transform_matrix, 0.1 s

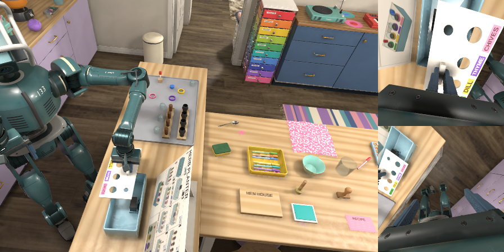R 383 -165 378, 0 0 -100, 0 -100 0, 110. L 489 162 126, -1 0 -100, -77 -64 1, 11. Base. Camera 1055 -180 1084, -42 55 -72, 74 66 7
right matrix: 1.000 -0.001 0.000 0.383 -0.001 -1.000 0.000 -0.165 0.000 0.000 -1.000 0.378; gripper: 0.110
left matrix: 0.641 -0.768 -0.009 0.489 -0.768 -0.641 -0.004 0.162 -0.003 0.010 -1.000 0.126; gripper: 0.011
base: 0.000 0.000 0.000

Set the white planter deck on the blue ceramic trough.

right matrix: 1.000 -0.001 0.000 0.383 -0.001 -1.000 0.001 -0.165 0.000 -0.001 -1.000 0.378
left matrix: 0.639 -0.769 -0.004 0.523 -0.769 -0.639 -0.008 0.122 0.004 0.008 -1.000 0.126; gripper: 0.000
